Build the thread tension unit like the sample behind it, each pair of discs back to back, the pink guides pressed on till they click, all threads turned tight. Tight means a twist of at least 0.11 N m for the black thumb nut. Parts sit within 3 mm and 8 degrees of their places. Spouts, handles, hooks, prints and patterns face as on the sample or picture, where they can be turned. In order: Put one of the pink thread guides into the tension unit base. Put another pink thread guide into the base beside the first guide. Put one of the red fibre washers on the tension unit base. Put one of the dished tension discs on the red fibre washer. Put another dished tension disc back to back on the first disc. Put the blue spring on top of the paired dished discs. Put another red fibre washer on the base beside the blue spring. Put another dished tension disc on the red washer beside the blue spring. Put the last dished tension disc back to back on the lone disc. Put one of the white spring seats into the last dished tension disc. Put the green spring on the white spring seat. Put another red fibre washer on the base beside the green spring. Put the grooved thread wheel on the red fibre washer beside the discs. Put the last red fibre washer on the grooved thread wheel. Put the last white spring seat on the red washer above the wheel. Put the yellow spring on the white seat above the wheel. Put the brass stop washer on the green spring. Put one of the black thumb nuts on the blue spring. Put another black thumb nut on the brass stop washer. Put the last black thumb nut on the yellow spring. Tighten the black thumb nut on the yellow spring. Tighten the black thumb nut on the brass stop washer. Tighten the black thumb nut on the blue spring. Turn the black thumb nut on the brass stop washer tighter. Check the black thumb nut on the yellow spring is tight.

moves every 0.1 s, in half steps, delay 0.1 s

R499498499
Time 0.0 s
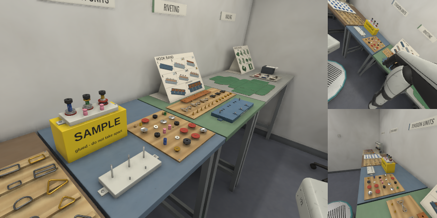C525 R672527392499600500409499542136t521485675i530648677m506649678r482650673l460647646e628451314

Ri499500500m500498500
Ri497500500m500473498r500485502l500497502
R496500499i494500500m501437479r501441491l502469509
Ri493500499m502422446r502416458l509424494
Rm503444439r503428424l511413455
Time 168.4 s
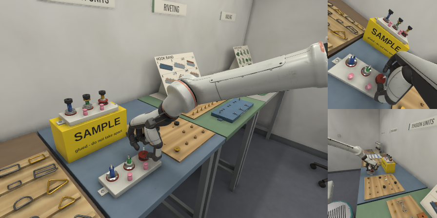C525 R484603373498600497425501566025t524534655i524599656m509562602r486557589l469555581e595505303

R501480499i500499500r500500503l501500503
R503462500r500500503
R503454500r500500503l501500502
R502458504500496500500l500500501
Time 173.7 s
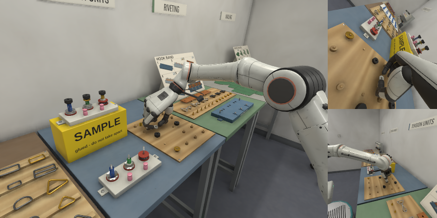C525 R491608428482596522421500438009t524545655i525588657m509562605r486557593l470555584e576529349

Rt500502500i501495500
Rt500503500i500495500
Rt500504500i500495500
Rt500504500i500495500
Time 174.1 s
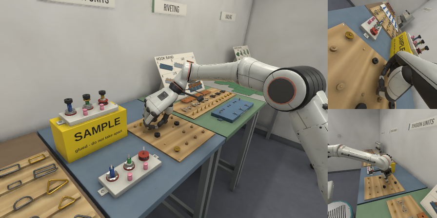C525 R491608428482596522421500438003t524548655i526582657m509562605r486557593l470555584e576529349

Rt500501499i500498499
Rt501503497i501496497m500500497r500501497l501501497
R501500499m500499495r500500496l501501496
Rt501506498i501495498r500500496
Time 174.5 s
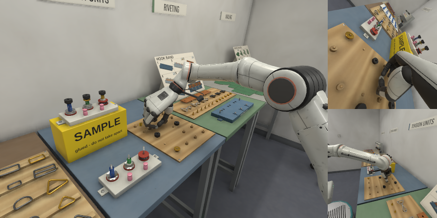C525 R491608428482596522422500438003t524547655i526581657m509562603r486557592l470556583e576529349

R503490497m500500495r500500496l501501496
R501480499t500506498m500500496r500500496
R500466497m500500496r500501496l500501497
R500458497m500500496r500501496l500501497
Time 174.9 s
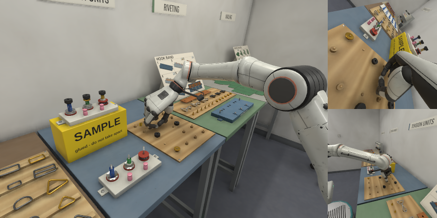C525 R492605428482596522421500438003t524548655i526581657m509562597r486557587l470557578e577528349

R501460499
R501470499m500501497r499501497l500501497
R501484499
Rm500501498r499502498
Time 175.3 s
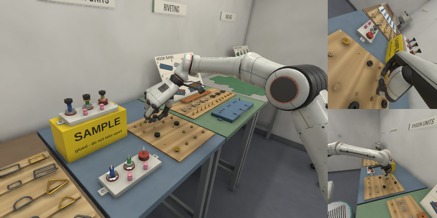C525 R491598428482596522422500438003t524548655i526581657m510562593r486558583l470558575e577528348

hold
hold
R501486496
R500476492500502500500
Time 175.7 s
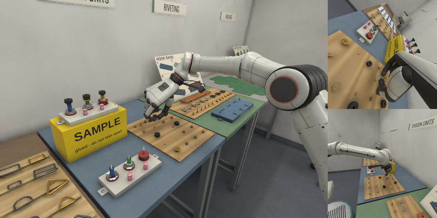C525 R491597428482596522422500438003t524548655i526581657m510563592r486560582l469559574e577528348

R499476477497510500500
R497486462494520500500
R493490454492526500500
R492492449492530500500
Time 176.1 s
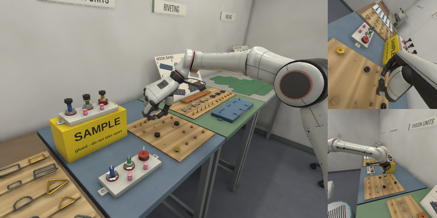C525 R491594421485597520414497449003t524548655i526581657m510563592r486560582l469559574e579522341

R493494451492532500500
R495492455490532502500
R493494456490532502500
R495496458492532500500
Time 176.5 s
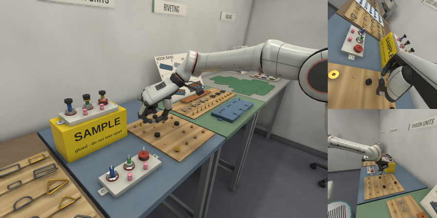C525 R489593411489598516404494472003t524548655i526581657m510563592r486560582l469559574e583514330

R496496459493532502500
R495494461492530503500
R495494463490530502500
R495496463492532500500
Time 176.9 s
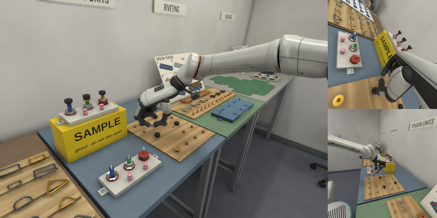C525 R488593402492599511400492497003t524548655i526581657m510563592r486560582l469559574e587510321

R497496462492532500500
R497494462492532500500
R495494463492532500500
R495496461492532500500
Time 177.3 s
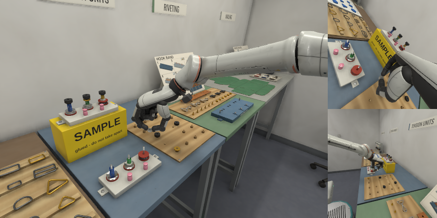C525 R487592394494600506403493522003t524548655i526581657m510563592r486560582l469559574e591507312

R495496461492532500500
R495496461492532500500
R495496458492532500500
R496496456492530500500
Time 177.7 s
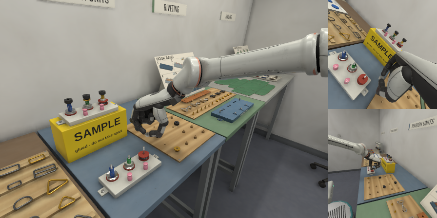C525 R486592385494600500411495546003t524548655i526581657m510563592r486560582l469559574e595505306

R496496453490530502500
R495496452490530502500
R496496459494522500500
R497496470496516499500
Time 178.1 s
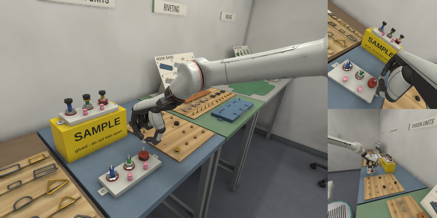C525 R485591375493600496423497564003t524548655i526581657m510563592r486560582l469559574e599504301

R499498483
R500498494
hold
hold
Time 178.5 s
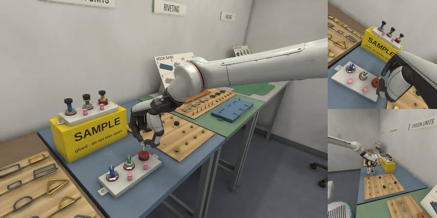C525 R484591372493600495425498566003t524548655i526581657m510563592r486560582l469559574e600504300

hold
hold
R501500501
R503500503
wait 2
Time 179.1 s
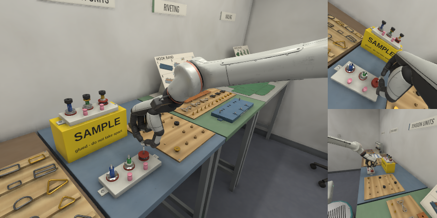C525 R485591373493600494425499566003t524548655i526581657m510563592r486560582l469559574e599504300

hold
R500504500499500499500
R500508500
R500510500497500500500
R503510500
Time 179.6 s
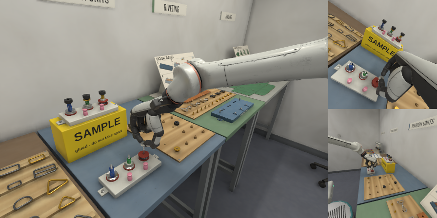C525 R484593373494600493425500566003t524548655i526581657m510563592r486560582l469559574e598504301

R503512500
R501512499
R501512499
R501516499
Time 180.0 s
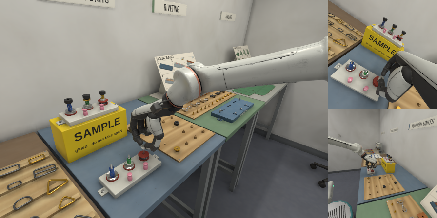C525 R484596373494600493425500566003t524548655i526581657m510563592r486560582l469559574e598504301

R501520501
R501522501
R501520499t502505498
R501516499
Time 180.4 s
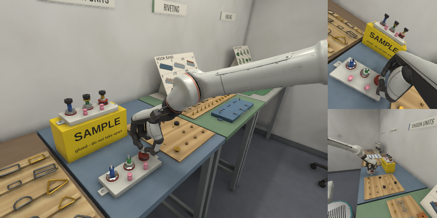C525 R484601373494600493425500566003t524548655i526581657m510563592r486560582l469559574e597505302

R501508499
hold
hold
Rt500503499i500498499
Rt499500500i500499500
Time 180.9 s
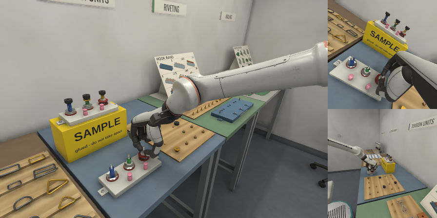C525 R485602373494600493425500566003t525548655i526581657m510563592r486560582l469559574e596505302

Rt500499500i500501500
Rt500498500i500502500
Rt501497500i500503500
Rt500494499i499509499m500499506r500499503l500499502
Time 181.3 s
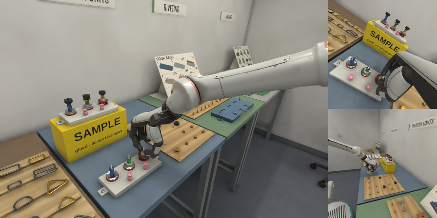C525 R484602373494600493425500566005t525546655i526582657m510563592r486560582l469559574e596505302

Rm499500508l501496504
Rt499498499m499499510r500498509l501498508
Rm500500507l501499506
Rm500499505r500499506l500500505
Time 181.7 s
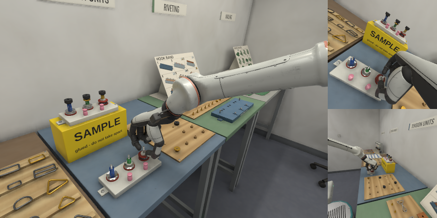C525 R484602373494600493425500566014t525542654i525591657m509562601r486558588l470556580e596505302

R501488501m500500503r500500503
R501470501r500500503l501500502
R502456513l501500502
R502452534501500499500
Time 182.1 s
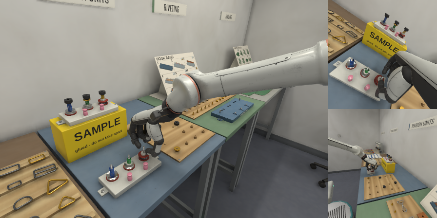C525 R484598373494600493425500566013t524542654i525591657m509562605r486557593l470555584e597504302

R499464564m500500501
R498482589503500497500
R497498602503500497500
R494502605503500497500
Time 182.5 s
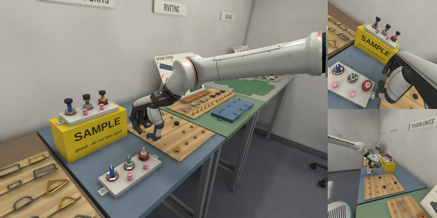C525 R484592389496600494425500566013t524542654i525591657m509561605r486557594l470555585e590507310

R493502604504500498500
R490502604506502497500
R483502603506502497500
R476504602507500498500
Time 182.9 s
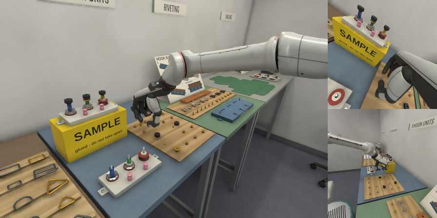C525 R481592412499600496425502566013t524542654i525591657m509561605r486557594l470555585e580513324

R475512591507500498500
R478522575
R484530550
R490530526
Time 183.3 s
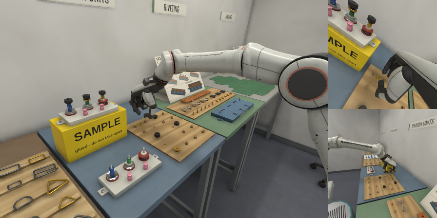C525 R477595429501600498425502566013t524542654i525591657m509561605r486557594l470555585e573521335

R496518507504500501500
R500506500
hold
hold
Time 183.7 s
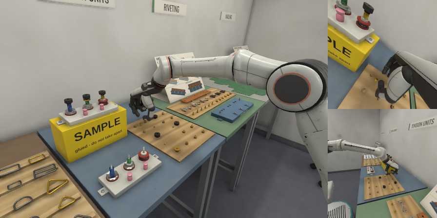C525 R476600433500600499425501566013t524542654i525591657m509561605r486557594l470555585e571523338

hold
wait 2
R501496496
hold
hold
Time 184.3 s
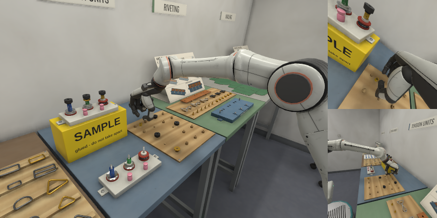C525 R475600433500600499425500566013t524542654i525591657m509561605r486557594l470555585e571523337

hold
R498512496
R497526494t500502499i500497499m500500499r500500499l500500499
R497534494t500502500i500498500m500501500r500499500l501500500
R500530497i500498499m500500499r500500499l500500499
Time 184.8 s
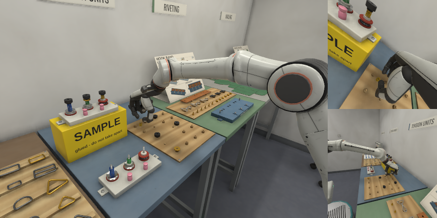C525 R475604432500600499425501566012t524543654i525590656m509561605r486557593l470555584e570524337

R501522499t500503500i500497499m500500496r500500496l501501497
R501516499t500500501i500500501m500500501r500500501l500500501
R501508499i500501501r500500501l500500501
Rt500499500
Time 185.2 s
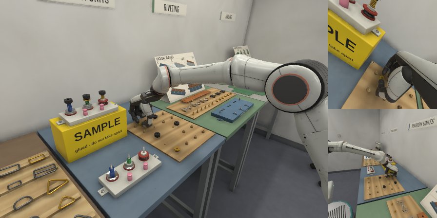C525 R475609432500600499425501566009t525545655i525589657m509561604r486557593l470556584e570524338

hold
hold
Rt500503500i500497500
Rt500505500i500494499
hold
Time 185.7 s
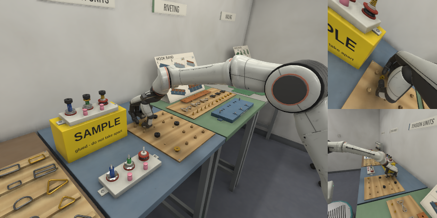C525 R475609432500600499425501566007t524546654i525588657m509562605r486557593l469555584e570524338

Rt500503500i501495500
Rt500502500i501495500
Ri501495500
Rt500503500i500495500
